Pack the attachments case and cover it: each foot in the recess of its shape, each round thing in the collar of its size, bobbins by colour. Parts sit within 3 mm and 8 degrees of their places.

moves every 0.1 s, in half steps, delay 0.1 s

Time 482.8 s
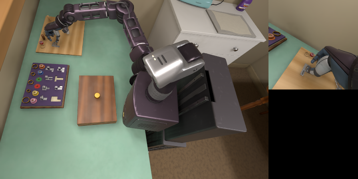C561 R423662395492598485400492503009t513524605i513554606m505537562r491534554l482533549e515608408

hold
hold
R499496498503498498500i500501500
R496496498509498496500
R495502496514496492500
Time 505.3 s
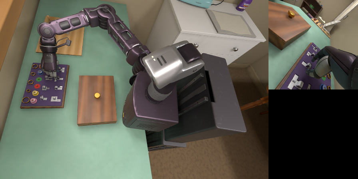C561 R440661341499600495508495400016t513519604i513559605m505537561r492534555l482533549e494611397

R495482578502536503500
R492488575502538503500
R491492573502540503500
R492494575502540503500
R494494576504540505500
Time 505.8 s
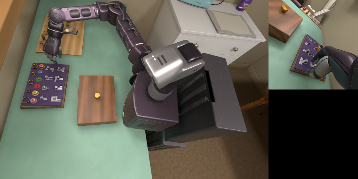C561 R438656361495600496478495402017t513519604i512559605m505537562r492534555l482533550e506610405

R494494576504538505500
R492496575505538504500
R492498575504538502500e533494511
R491500573504540502500
R490498574504540502500
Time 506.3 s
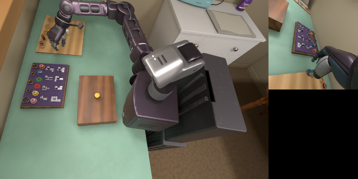C561 R436656380492600501447497415017t513519604i512559605m505537562r492534555l482533550e515610409

R491500576504540502500
R492502575504538502500
R492502575505538504500
R492504575507540503500
R492504575506540501500
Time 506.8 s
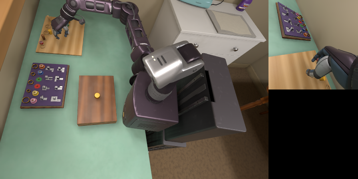C561 R434656400492599507422498438017t513519604i512559605m505537562r492534555l482533550e520611410

R491506573506540501500
R490508574506538501500
R491510573506538501500
R491512573506540501500e488492497
R490514571506540501500e482494496
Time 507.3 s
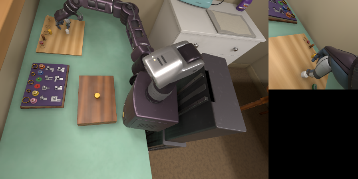C561 R432658419495599513405499467017t513519604i512559605m505537562r492534555l482533550e520612410

R490518571504538499500
R492528567504530499500
R492534557504522499500
R496534535503512500500
R498528514
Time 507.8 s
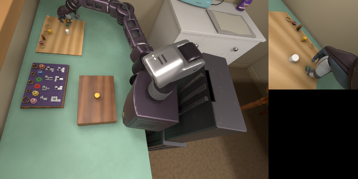C561 R430664437499599517400500496017t513519604i512559605m505537562r492534555l482533550e515612409

R501520502
R500514497
hold
hold
hold
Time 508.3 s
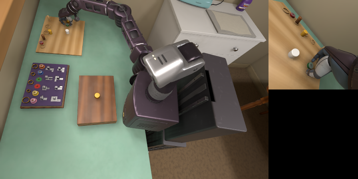C561 R429669439500599517400500498017t513519604i512559605m505537562r492534555l482533550e513614408

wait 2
R503500498t500504500i500494500
hold
Rt500504500i501494500
R502500499t500504500i501493500
Ri501494500
Rt500503500i501493499
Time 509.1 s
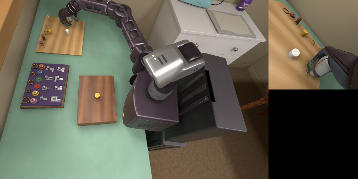C561 R429669439499599517400500498009t513523604i513554606m505537562r492534555l482533550e513614408

Rr500500499
R502500499t500503499i500495498m500500498r500500498l501500498
R502488496i500496498m500500497
R500476490r500500498
R498464467500502500500m500500498l500500499
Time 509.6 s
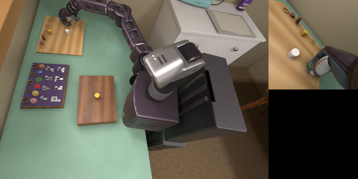C561 R429669439500599517400500498008t513523604i513551605m505537561r492534554l482533548e513614408

R497464438
R493466409500502500500e521478505
R491472393500502500500e511476502
R490478384500504500500
R490484381r500501499l500500499
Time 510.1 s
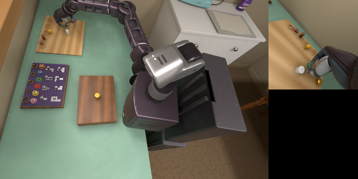C561 R428661423500598517400500499008t513523604i513551605m505537559r492534553l482533548e517609409

R490488381500504500500
R491490378
R491492378e465480483
R492494380499504498500e452476475
R490496381e446478470
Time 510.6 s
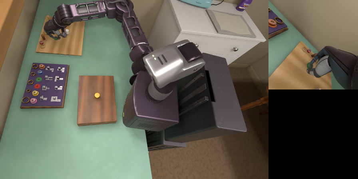C561 R425658393500598518400500502008t513523604i513551605m505537559r492535552l482533547e512606407

R490498381e444482467
R489500379498502501500e439482460
R490498381498504501500
R489500379
R490504381500502500500
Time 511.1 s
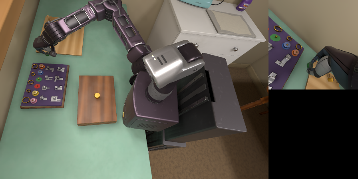C561 R422658364501598517400500505008t513523604i513551605m505537559r492535552l482533547e497600398

R492506387500502500500e435488434
R495510398500504500500e442490434
R494510418
R496512441
R498512470
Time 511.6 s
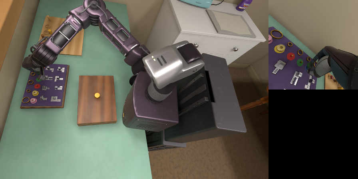C561 R420660337501598518400500508008t513523604i513551605m505537559r492535552l482533547e481598382

R501512487
hold
R502502499
hold
hold
hold
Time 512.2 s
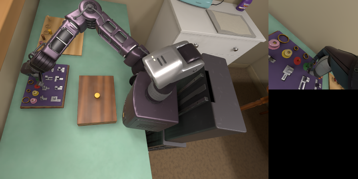C561 R420662334501598517400500507008t513523604i513551605m505537559r492535552l482533547e479600379

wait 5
R500500500500500503500
R500500500499500506500
R500502500
R502504499
R502504499
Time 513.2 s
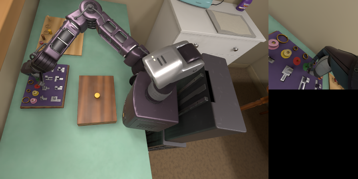C561 R419663334499599517400498507008t513523604i513551605m505537559r492535552l482533547e479600380

R502504499
hold
R502504499
R502506499
R502508499
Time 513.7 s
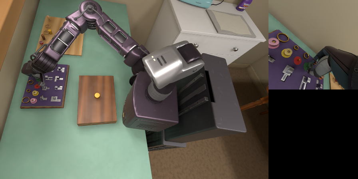C561 R419664334499599517400498507008t513523604i513551605m505537559r492535552l482533547e479601380

R502508499
R500506497
R500504497
hold
R503500498
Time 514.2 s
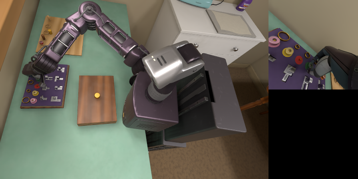C561 R419666334499599517400498507008t513523604i513551605m505537559r492535552l482533547e479602380

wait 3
R502500499t500502500i500499500
Rt500499500i500499500
Rt500498500i500502500
R502500499t500496500i500504500
Rt500495500i500505500
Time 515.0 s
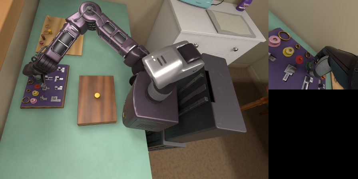C561 R419666334499599517400498507010t513522604i513552605m505537559r492535552l482533547e479602380

R502498499
R500484503t500496500
R497470512500498500500
R491466539500492500500t500501500i499503500m500500501r500500501l500500501e527482530
R483474569500484500500m500500502r500500502e537492545
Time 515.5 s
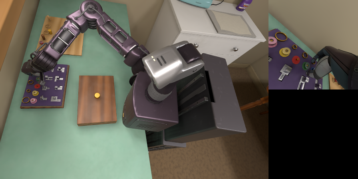C561 R419663336499599517400498506017t513517604i513556605m505537559r492535552l482533547e480601381

R478484592500478500500i500503500l501499502e548500556
R475490602500474500500m500500502r500500502l501499502e549508554
R475496605502472499500l500500501
R475498605502470499500m500500501l500500501
R475502605502470499500m500500501r500499501
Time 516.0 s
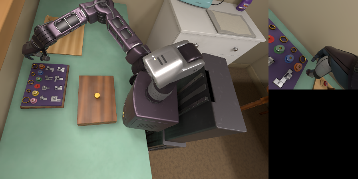C561 R413660360496599517401499486017t513519604i513560605m505537561r492534555l482533549e491601393

R474506608502470499500l500500501
R475510605502472499500
R476514599503472500500
R479520587501476502500
R485526568501482502500
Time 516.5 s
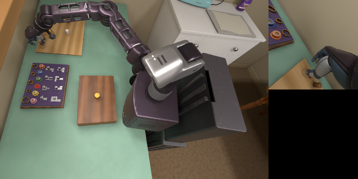C561 R406662386494599516407500462017t513519604i513560605m505537562r492533555l482533550e495608398

R491528539
R496524515503496500500
R500518503
R502512499
hold
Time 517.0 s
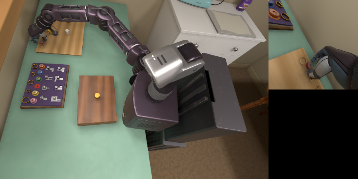C561 R404669394492598516410500457017t513519604i513560605m505537562r492533555l482533550e493614397

hold
hold
hold
R500498497
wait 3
Rt500505500i500495500
R502500499
Ri500495500
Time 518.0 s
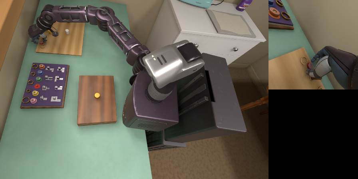C561 R404669394492598516410500457014t513521604i513558605m505537562r492533555l482533550e493615397

Rt500504500i500499500
hold
Rt500504500
Rt500504500
R503498498t500504500
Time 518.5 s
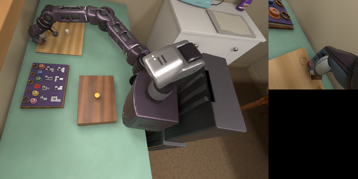C561 R404669394492598516410500457008t513526604i513556606m505537562r492533555l482533550e493615397

R502488496t500504500e500490500
R503478493t500504500e503482500
R507466475t500501499i500497499
R511460455t500503499i500494499m500500499r500500499l500500499
R518460430m500500498r500500498l501501498
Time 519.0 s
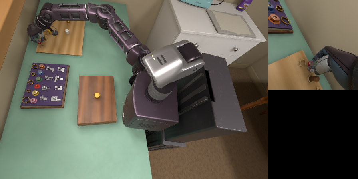C561 R405665391492598516410500457005t513529604i513556605m505537562r492533555l482533550e494612397

R523468409t500504499m500500497
R525476398r500500498l500501498
R527482394m500500498r500501498e497470492
R527486391e491470487
R527490391e484474482
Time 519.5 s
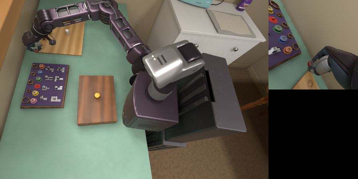C561 R410659368492598516410500457004t513529604i513555606m506537559r492534552l482534547e495605397

R527494391e478478476
R527496391
R526500392
R527502394
R524506401
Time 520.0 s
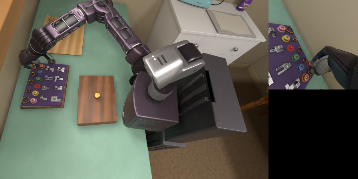C561 R416658342492598516410500457004t513529604i512555606m506537558r492534552l482534547e489599391

R523510412e466494460
R517514435e474496467
R513514456
R508514477
R503510490
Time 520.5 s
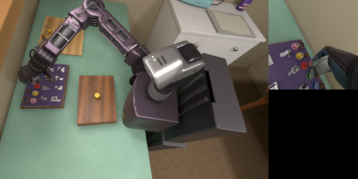C561 R421661325492598516410500457004t513529604i512555606m506537558r492534552l482534547e482598382

R500506497
hold
hold
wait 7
R503500500494500499500
R505500504490500500500
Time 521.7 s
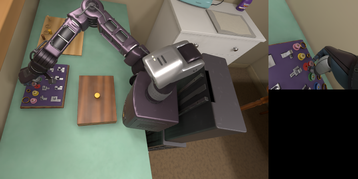C561 R421662324492598516410500457004t513529604i512555606m506537558r492534552l482534547e481599382

R506500505487500499500
R504500505488500501500
R503502500
R502506499
hold
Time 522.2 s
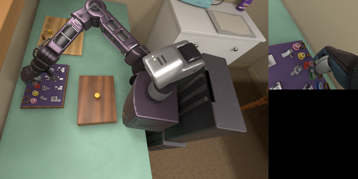C561 R421663325492599507410496457004t513529604i512555606m506537558r492534552l482534547e483602385

R502504499
R502504499
R502504499
R500504497
R500506497
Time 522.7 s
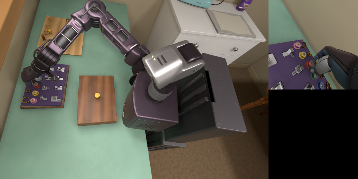C561 R421664325493599507410496457004t513529604i512555606m506537558r492534552l482534547e483602385

R502508499
R502510499
hold
hold
hold
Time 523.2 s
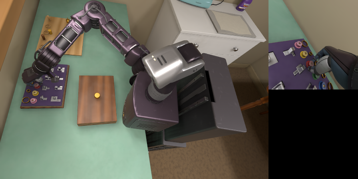C561 R421666325492599507410496457004t513529604i512555606m506537558r492534552l482534547e483604385

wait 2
Rt500502500i500498500
R502502499t499500500i500499500
Rt500498500i500502500
Rt500495500i500504500
Rt500488500i500509499m500500501r500500501l500500501
R502498499t500485500i500507499m500500502r500500502
R502482503t500485500i500502500l500499502
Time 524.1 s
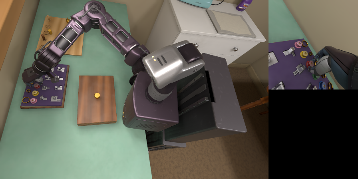C561 R421666325492599507410496457009t512527604i512560606m506537558r492534552l482534547e483604385

R504466512500502500500t501488500m500500503r500500502
R505458541497506500500t500498500e530478528
R506460572496514498500t500503501l501500501e545482541
R506470600496522498500e558490552
R507478611495526496500t500503500e559502551
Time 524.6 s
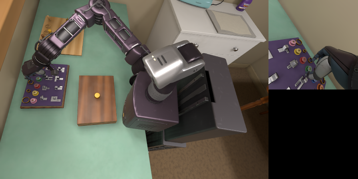C561 R422659333493600506408496461023t513513604i512562606m506537562r492534555l482533549e488600390

R507482616495530496500t500502500e564504550
R507486616495532496500r500499501e563508546
R507488616494532499500e558512539
R507492616493530497500e555514534
R507494616494530499500e551514530
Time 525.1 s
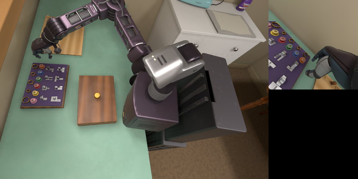C561 R424655362497600502401497485020t513517605i513562606m506537562r492534556l483533550e503602402

R507496616494530499500
R509496617494532499500
R509498617494532499500
R507500616494532499500
R507500616494530499500
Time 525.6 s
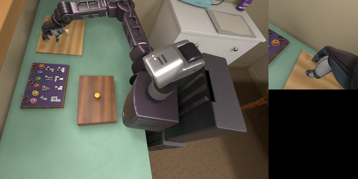C561 R426654391498600497401498512020t513517605i513562606m506537562r492533556l483533550e515606408

R509502615493530500500e515508507
R510504616494530502500e508504504
R509504615495530504500
R507506616497532502500
R507512616496532501500
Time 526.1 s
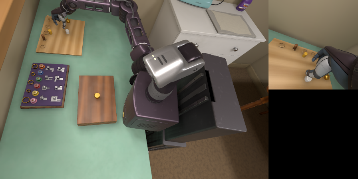C561 R428655421496599491407499537020t513517605i513562606m506537562r492533556l483533550e518608410

R507518611496528501500
R507530594497520502500
R506540572500512503500
R502546540501506502500
R499540513
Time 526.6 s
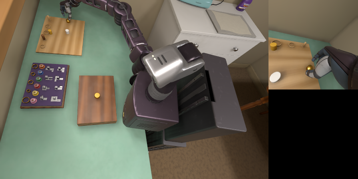C561 R429661446492599488417501556020t513517605i513562606m506537562r492533556l483533550e511612407

R499530498
R500516497
R500506497
hold
hold
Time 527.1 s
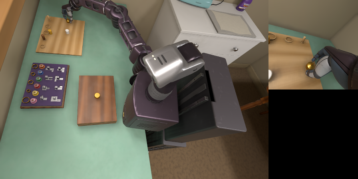C561 R429668448492599488417500556020t513517605i513562606m506537562r492533556l483533550e509615406

hold
R503498498
hold
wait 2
Rt500506500i500494500
R503500498
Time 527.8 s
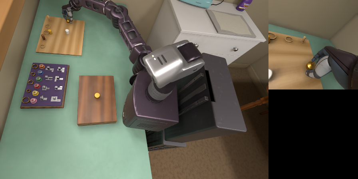C561 R429668448492599488417500556020t513517605i513562606m506537562r492533556l483533550e509615407

Rt500506500i500493500
Rt500505500i501493500
Rt500501499i500496499
Rt500505498i501494498m500500499r500500499l500500499
Rt500506498m500500497r500500497l500500498
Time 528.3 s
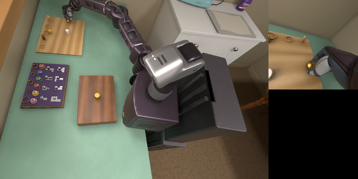C561 R429669448492599488417500556011t513522605i513555606m506537562r492533556l483533550e509616407

Rt501508499i501494499
R501486494m500500497r500500497l500500498
R501476487t501506499m500500497l500500498
R497468462500496500500e517478507
R495468435500490500500r499501499l500501499e527474510
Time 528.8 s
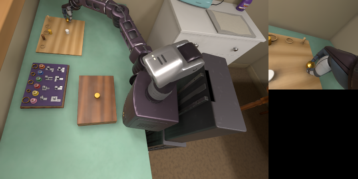C561 R429666447492599489417500556010t513523605i513555606m506537558r492533552l482533547e510615407

R493472409500480500500e530476510
R492478390500472500500
R490482381500466500500r500501499l500500499
R488484378500462500500
R489488379499462498500
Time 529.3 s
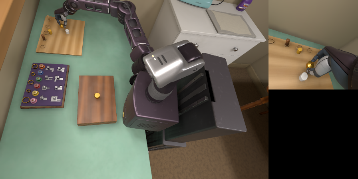C561 R427660423495599488407500538010t513523605i513554606m506537557r491535551l482534546e517610409

R489490379499462498500
R489492377497462500500e483488493
R489494377498462501500
R488494378500464500500
R488496378500464500500
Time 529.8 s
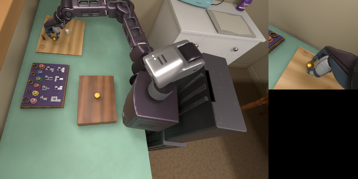C561 R424658393499599487400500506010t513523605i513554606m506537557r492535550l482534545e514608408

R489496379499464498500
R489496379497462500500e452488475
R489496377498462501500
R489498379500464500500
R489500379500464500500
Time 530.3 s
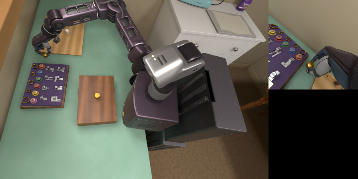C561 R421658363503599487403500475010t513523605i513554606m506537557r492535550l482534545e503605403

R490500381500464500500e442496458
R489500379498464501500e440496452
R490500381498464501500e440502447
R489502379498464501500e440504442
R490504381500464500500e441508436
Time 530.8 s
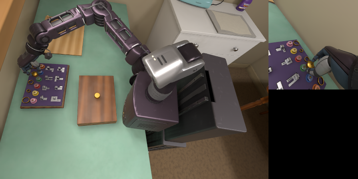C561 R418658333507599489416500446010t513523605i513554606m506537557r492535550l482534545e488604391

R490506384500468500500e442510431
R491508393500474500500e449516433
R493510416498484501500e464510447
R496512441498492501500
R499512468
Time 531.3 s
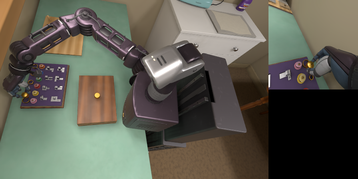C561 R415661308510599490430500429010t513523605i513554606m506537557r492535550l482534545e475607375

R502510486
R502506496
R502502499
hold
hold
